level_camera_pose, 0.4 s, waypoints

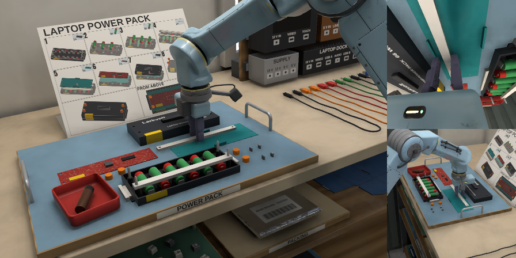R -12 383 803, 0 100 -1, 46 -1 -89, 22. Base. Camera 416, -3 42 91, 100 6 0
R497596451500600499546499411022 B500500500

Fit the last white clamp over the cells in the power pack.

R497596451500600499546499411000
